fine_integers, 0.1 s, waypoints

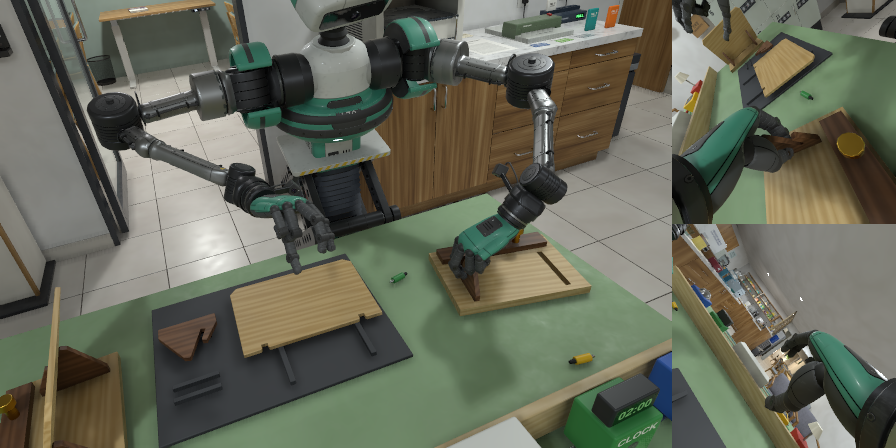R 570 -234 211, 78 6 -62, 53 46 71, 75, tips 15 2 125, 24 92 126, 6 92 125, -10 40 66, -22 39 60. L 548 90 51, -8 -4 -100, 6 100 -4, 4, tips 16 -41 123, 23 -59 124, 8 -60 124, -10 -45 58, -22 -42 51. Base. Camera 1160 -358 665, -80 23 -55, 33 94 -8
56973,-23355,21054,11776,19984,6399,7504,1502,189,12453,2369,9221,12554,632,9164,12497,-1018,4019,6646,-2164,3897,6013,54774,8954,5106,-997,-30589,635,371,1605,-4054,12344,2267,-5851,12402,835,-5999,12434,-1015,-4535,5782,-2163,-4153,5054,0,0,0

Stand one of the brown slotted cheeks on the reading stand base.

57102,-23272,21019,11868,20013,6425,7492,1519,146,12450,2365,9256,12551,633,9090,12497,-1032,4061,6581,-2150,3977,5840,54152,9095,3417,-1060,-30550,511,0,2107,-7589,10288,2072,-4318,11787,559,-4294,11550,-1033,-4404,5766,-2101,-4073,5125,-22,5,5
